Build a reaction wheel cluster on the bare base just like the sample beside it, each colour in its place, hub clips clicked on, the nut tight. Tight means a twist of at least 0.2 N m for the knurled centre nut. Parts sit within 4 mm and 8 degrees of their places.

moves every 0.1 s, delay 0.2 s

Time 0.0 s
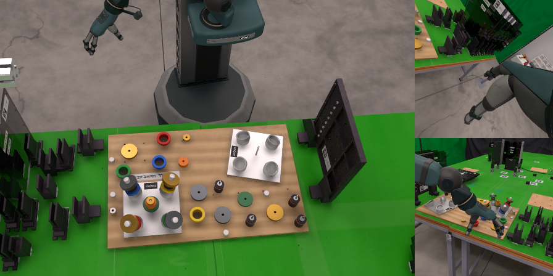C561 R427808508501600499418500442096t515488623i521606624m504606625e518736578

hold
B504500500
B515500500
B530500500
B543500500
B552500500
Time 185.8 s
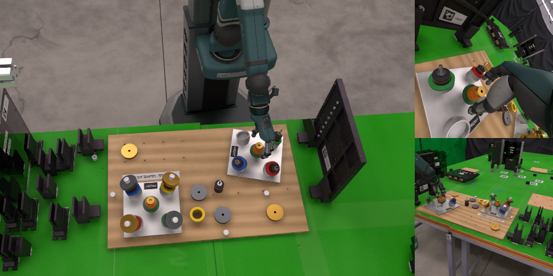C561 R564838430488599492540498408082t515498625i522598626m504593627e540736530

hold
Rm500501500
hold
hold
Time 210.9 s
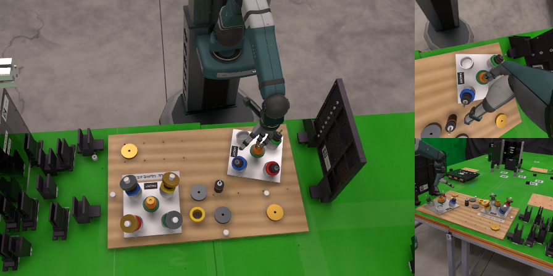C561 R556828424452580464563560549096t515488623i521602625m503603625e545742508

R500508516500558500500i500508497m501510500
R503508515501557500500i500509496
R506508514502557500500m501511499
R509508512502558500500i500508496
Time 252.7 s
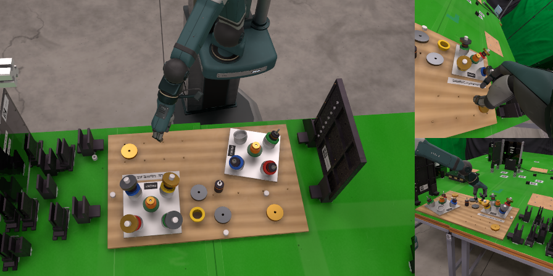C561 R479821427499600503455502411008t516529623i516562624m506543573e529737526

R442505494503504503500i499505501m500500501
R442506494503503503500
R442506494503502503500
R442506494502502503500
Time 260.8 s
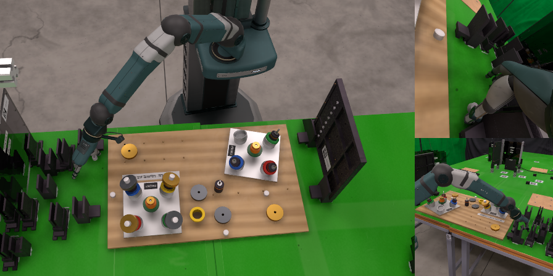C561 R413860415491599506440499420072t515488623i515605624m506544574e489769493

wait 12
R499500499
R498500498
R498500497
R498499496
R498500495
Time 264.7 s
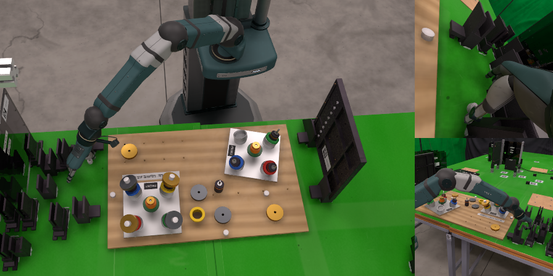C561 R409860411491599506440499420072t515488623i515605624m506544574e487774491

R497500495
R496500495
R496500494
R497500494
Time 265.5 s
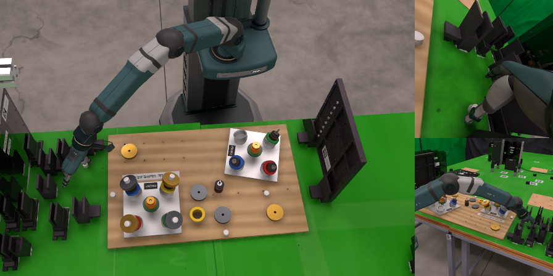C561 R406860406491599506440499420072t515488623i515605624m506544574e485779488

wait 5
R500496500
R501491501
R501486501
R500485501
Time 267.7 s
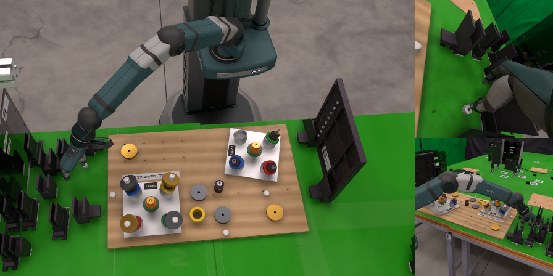C561 R406854406491599506440499420031t515514625i515578626m506544574e485777489

Rt500498500
Rt500506498i501490498m500500499
Rt500501500i500498500m499500500
Rt501510498i501492498m500500499
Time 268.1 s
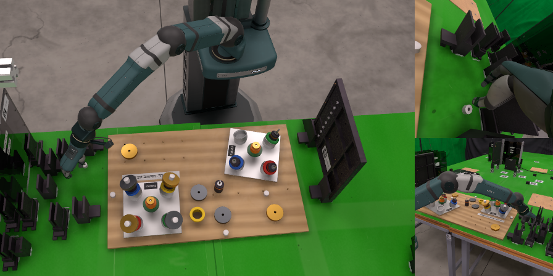C561 R406854406491599506440499420021t515521625i515571626m506544574e485777489

Rt501515497i501488497m500500497
Rt499500500i500503500m500500501
Rt499495501
Ri499510502m500500502
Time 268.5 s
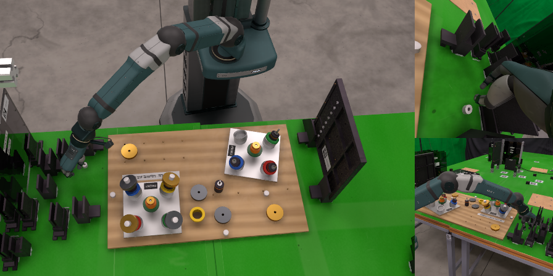C561 R406854406491599506440499420008t516529623i516562624m506544573e485777489

hold
hold
R504500505501498502500
R507500511502496503500
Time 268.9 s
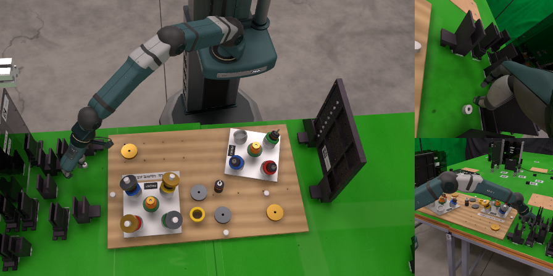C561 R406854406491599506440499420016t515525624i516569625m506544574e485777489

R509498514502496503500
R509499514502496503500
R508500512502496502500
R507500510502497502500
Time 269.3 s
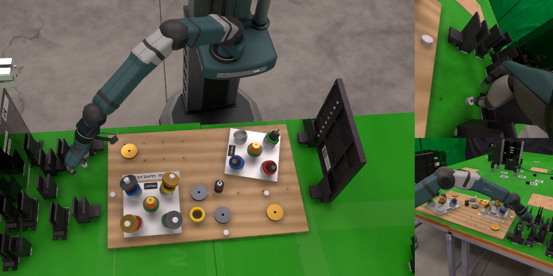C561 R409854410488599507443499418017t515524624i516569625m506544574e488772491

R504499506501498501500
hold
hold
hold
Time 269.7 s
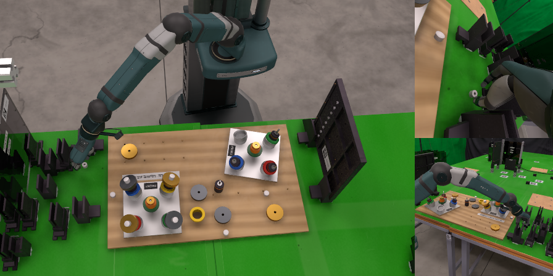C561 R412853414484598509447499415017t515524624i516569625m506544574e490768494

R500504501
R500508502
R500509501
R500508500
R500507500
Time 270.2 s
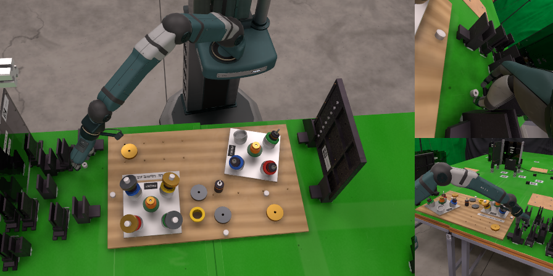C561 R412855415484598509447499415017t515524624i516569625m506544574e490768494

R500506500
R500505500
R500504500500500500500
hold
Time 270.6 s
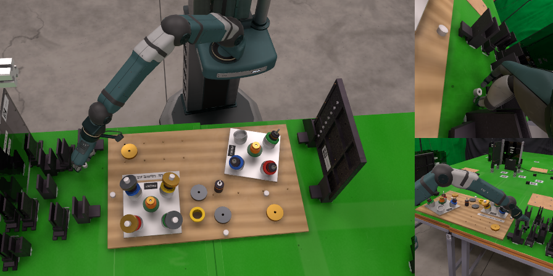C561 R412858415484598509447499415017t515524624i516569625m506544574e489769493

hold
hold
Rt500505500i499496500
hold
Ri500496500
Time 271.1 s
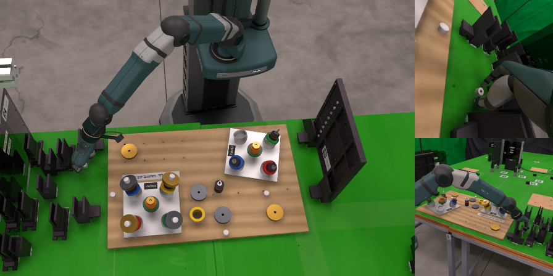C561 R412859415484598509447500415017t515525624i516569625m506544574e489770493

Rt500504500i500495500
Rt500503500
Rt500503500i500496500
Rt500503500i501495500
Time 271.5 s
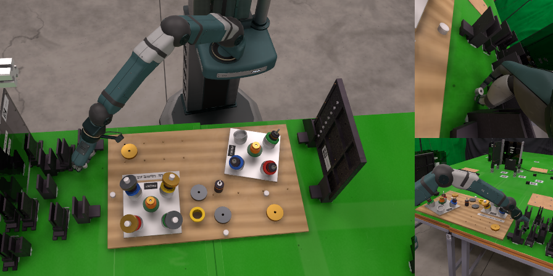C561 R412859415484598509447499415009t515530624i515565625m506543574e489770493

Rt500504500i501495500
Rt500502499i500497499
Rt501505498i501495498m500500497
hold
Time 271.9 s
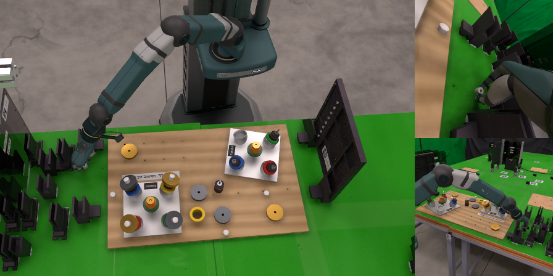C561 R411859415484598509447499415005t515532625i516561626m506543574e489770493

Rt501507498i501494498m500500497
Rm500500497
Rt500507499m500500497
Ri501494499m500500497
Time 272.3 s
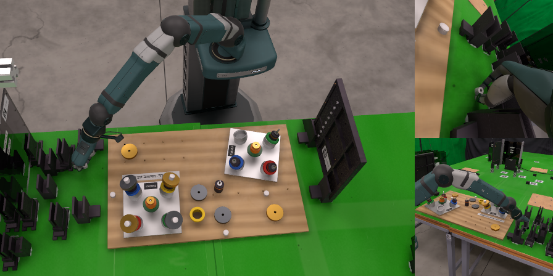C561 R412859415484598509447499415005t515532624i516560625m506544571e489770493

R500499500m500500497
R500498500i501493498m500500497
R500495500
R500492500t501507498m500501498
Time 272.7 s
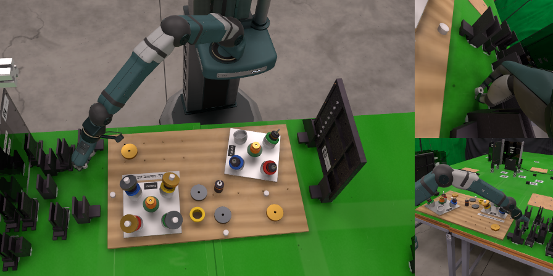C561 R412859415484598509447500415004t515533624i516560626m506544567e489770493

R500491500
R500490500
R500492501
hold
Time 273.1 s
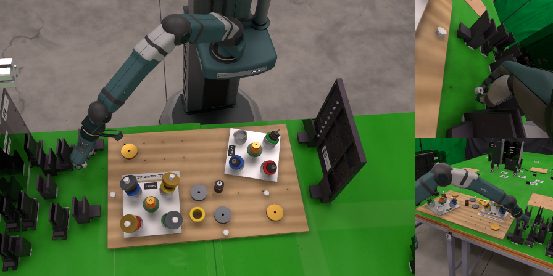C561 R411856415484598509447499415005t515533624i516560625m507545565e489769493

hold
hold
R501489499
R502477498
R502470498
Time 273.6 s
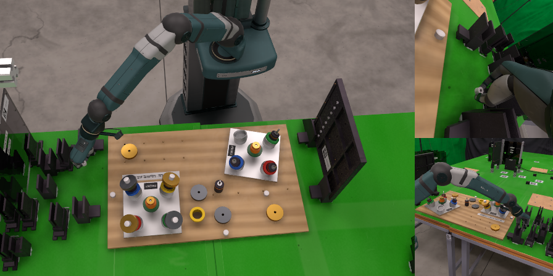C561 R411854415484598509447500415005t515533624i516560625m507545565e490768494

R502469497500499500500
R503468497
R505469498500500499500
R514472500499502498500
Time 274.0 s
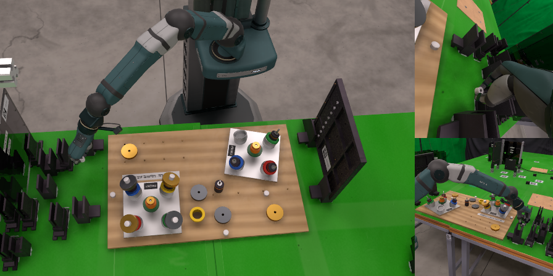C561 R412843414484598509448499415005t515533624i516560625m507545565e492764496

R523477502497504497500
R532484505495505495500
R537491506495506494500
R539495506495507493500
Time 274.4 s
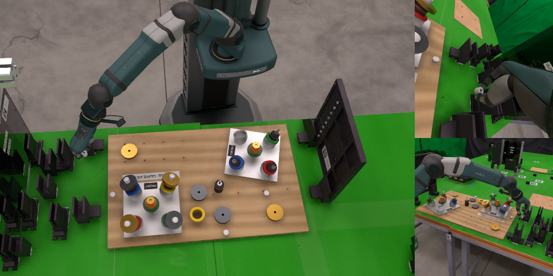C561 R416832413486599507446499416005t515533624i516560625m507545565e497758499

R540495506495507493500
R540495507495506493500
R540495507495506493500
R539495506495506493500
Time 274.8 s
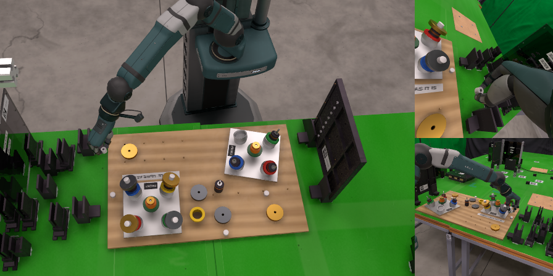C561 R435828415496600499437497422005t515533624i516560625m507545565e507750505

R540496505495506493500
R541498505495506492500
R541500505494507492500
R539503504493507492500
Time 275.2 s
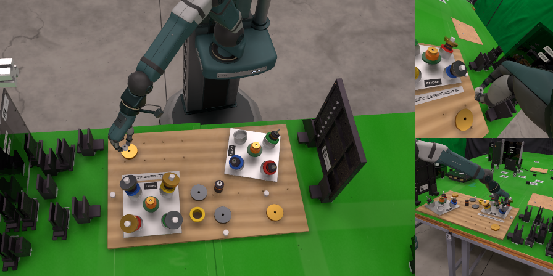C561 R452826418505599490430497428005t515533624i516560625m507545565e516743512

R538505503492507491500
R537507502492507491500
R535508502492507491500
R532509501491507491500
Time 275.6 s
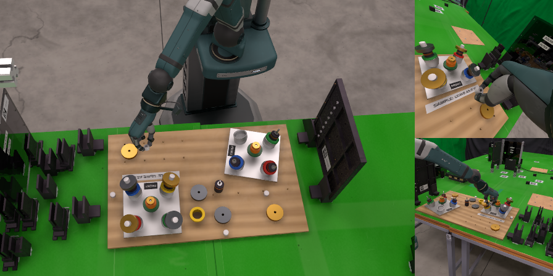C561 R469826419515596478423497437005t515533624i516560625m507545565e524739519

R531511500491506492500t502507498m500500499
R530512500491506492500
R529512499491506491500
R529513499490505491500
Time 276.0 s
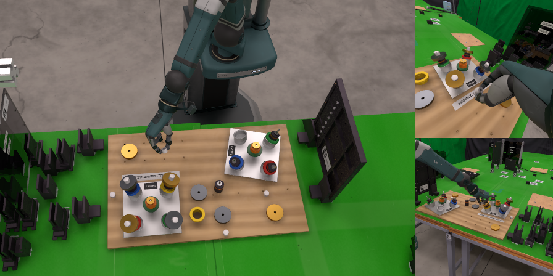C561 R484830418523590463416499445005t515533624i516560625m507545565e528738523

R530514500490504492500
R531516500489503492500t500505499i500496499m500500501
R531518499489501493500t500504499m500499502
R528521499490500495500m500499503
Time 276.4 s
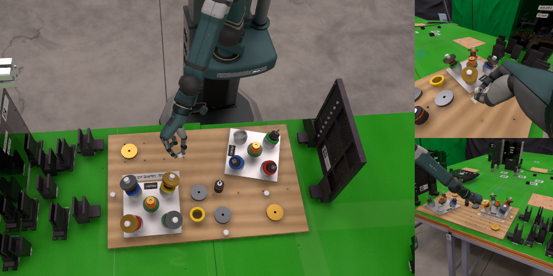C561 R494835417529581450413501452005t517533624i516560625m507545564e530738523

R524524499492499496500
R520525499494498498500
R515524498496498499500
R510521498498498499500
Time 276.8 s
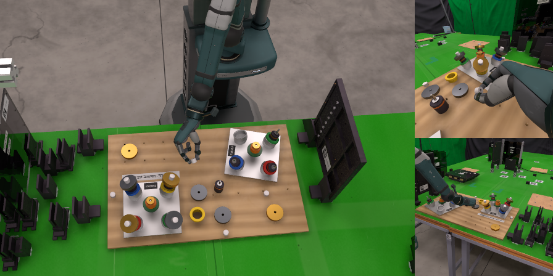C561 R508844416535569437412501452005t516533624i515561626m507544567e529740516

R507517499499499500500
R504509500499499500500
hold
hold
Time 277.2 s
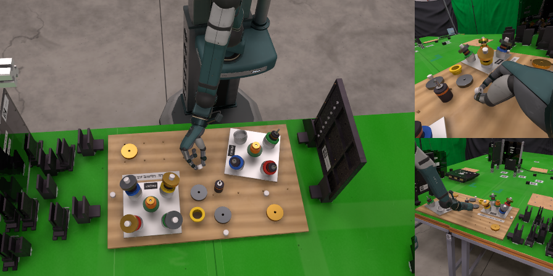C561 R512852415537566435413500450005t516533624i515561626m507544567e528743506

hold
R500503500
R500505500
R500505500
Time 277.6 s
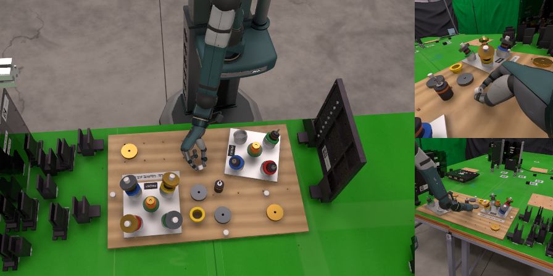C561 R513854415538566435413500450005t516533624i515561626m507544567e528744506

R499504500
R499503500
R499502501t499504499m500500501
hold
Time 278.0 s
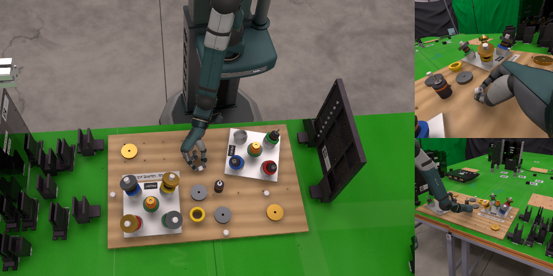C561 R513856415537566435413500450005t516532624i515561626m507544567e527745504

R499501502500500500500
hold
R499501501
hold
